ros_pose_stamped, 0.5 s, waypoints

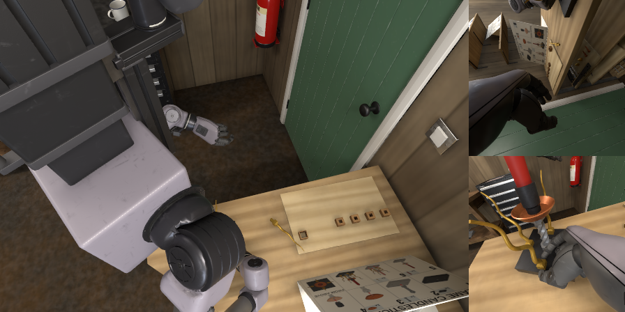R 116 -97 33, -53 48 -70, 78 60 -18, 12, tips 13 28 123, 22 64 125, 5 45 63, -12 43 56, -28 40 51. L 416 173 170, 83 -14 -54, 16 99 -1, 33, tips 15 -23 124, 23 -70 125, 5 -70 125, -11 -40 66, -27 -38 59. Base. Camera -3 -346 1100, 34 39 -85, 73 -68 -1
right_pose: {position: {x: 0.1161, y: -0.0967, z: 0.0329}, orientation: {x: -0.435, y: -0.811, z: -0.095, w: 0.379}}
right_gripper: {position: 0.0116}
right_thumb: {thumb_x: 0.0130, thumb_y: 0.0281, thumb_z: 0.1233}
right_index: {index_x: 0.0220, index_y: 0.0643, index_z: 0.1247}
right_middle: {middle_x: 0.0050, middle_y: 0.0450, middle_z: 0.0627}
right_ring: {ring_x: -0.0118, ring_y: 0.0434, ring_z: 0.0555}
right_little: {little_x: -0.0277, little_y: 0.0401, little_z: 0.0510}
left_pose: {position: {x: 0.4164, y: 0.1730, z: 0.1697}, orientation: {x: 0.065, y: 0.874, z: -0.044, w: 0.480}}
left_gripper: {position: 0.0329}
left_thumb: {thumb_x: 0.0146, thumb_y: -0.0225, thumb_z: 0.1242}
left_index: {index_x: 0.0226, index_y: -0.0704, index_z: 0.1251}
left_middle: {middle_x: 0.0050, middle_y: -0.0705, middle_z: 0.1248}
left_ring: {ring_x: -0.0113, ring_y: -0.0399, ring_z: 0.0656}
left_little: {little_x: -0.0271, little_y: -0.0379, little_z: 0.0594}
base: {forward: 0.0000, left: 0.0000, turn_left: 0.000}

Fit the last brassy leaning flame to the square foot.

right_pose: {position: {x: 0.1588, y: -0.1282, z: 0.0737}, orientation: {x: -0.351, y: -0.872, z: -0.108, w: 0.323}}
right_gripper: {position: 0.0119}
right_thumb: {thumb_x: 0.0151, thumb_y: 0.0279, thumb_z: 0.1243}
right_index: {index_x: 0.0217, index_y: 0.0654, index_z: 0.1252}
right_middle: {middle_x: 0.0050, middle_y: 0.0440, middle_z: 0.0687}
right_ring: {ring_x: -0.0117, ring_y: 0.0398, ring_z: 0.0634}
right_little: {little_x: -0.0267, little_y: 0.0378, little_z: 0.0576}
left_pose: {position: {x: 0.4165, y: 0.1730, z: 0.1694}, orientation: {x: 0.065, y: 0.874, z: -0.044, w: 0.480}}
left_gripper: {position: 0.0330}
left_thumb: {thumb_x: 0.0147, thumb_y: -0.0219, thumb_z: 0.1242}
left_index: {index_x: 0.0229, index_y: -0.0709, index_z: 0.1251}
left_middle: {middle_x: 0.0050, middle_y: -0.0709, middle_z: 0.1248}
left_ring: {ring_x: -0.0114, ring_y: -0.0399, ring_z: 0.0657}
left_little: {little_x: -0.0271, little_y: -0.0379, little_z: 0.0595}
base: {forward: 0.0001, left: 0.0000, turn_left: 0.000}
